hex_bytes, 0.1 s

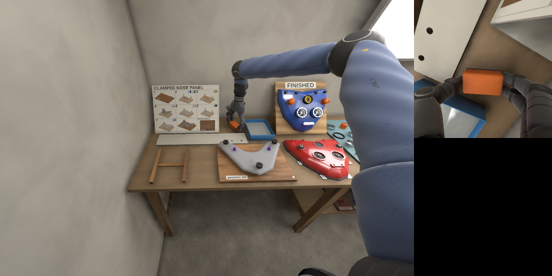R 188 563 823, -1 100 0, -44 0 90, 74, tips 0 -49 177, 15 47 178, -15 47 178. Base. Camera 598, 0 64 77, 100 0 0

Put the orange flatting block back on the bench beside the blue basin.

7FF8008268008008009C9800800800800800800800800800800800800
